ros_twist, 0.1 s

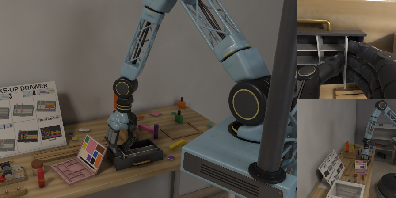R 591 40 64, 3 8 -100, 41 91 8, 0, tips 0 -13 176, 30 8 178, 0 9 178, -30 9 178. Base. Camera -289 972 782, 58 -73 -36, -78 -63 3

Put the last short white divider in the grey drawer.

twist: {linear: {x: 0.000, y: 0.001, z: -0.021}, angular: {x: 0.00, y: 0.00, z: 0.00}}
gripper: {position: 0.000}
thumb: {thumb_x: 0.000, thumb_y: 0.000, thumb_z: 0.000}
index: {index_x: 0.000, index_y: 0.000, index_z: 0.000}
middle: {middle_x: 0.000, middle_y: 0.000, middle_z: 0.000}
ring: {ring_x: 0.000, ring_y: 0.000, ring_z: 0.000}
cmd_vel: {linear: {x: 0.000, y: 0.000}, angular: {z: 0.00}}
